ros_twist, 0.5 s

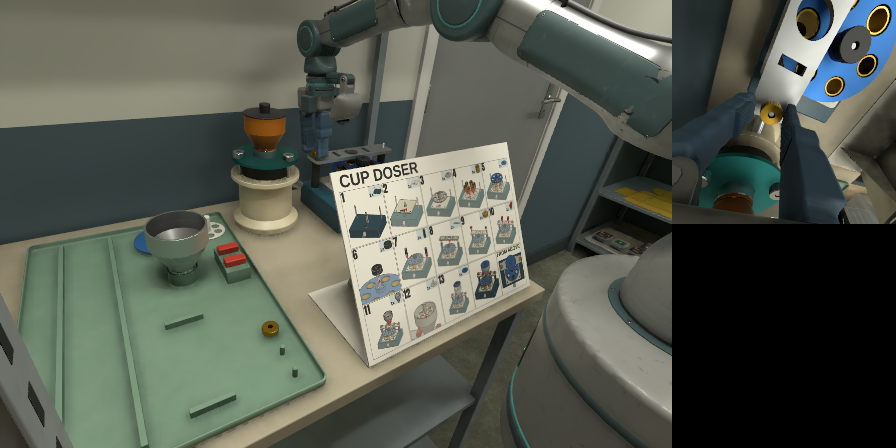R 751 86 161, -11 -2 -99, -98 -16 11, 36. Base. Camera -3 557 483, 70 -50 -50, -54 -84 8

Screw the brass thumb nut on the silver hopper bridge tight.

twist: {linear: {x: 0.020, y: -0.021, z: 0.000}, angular: {x: 0.00, y: -0.01, z: 1.96}}
gripper: {position: 0.036}
cmd_vel: {linear: {x: 0.000, y: 0.000}, angular: {z: 0.000}}
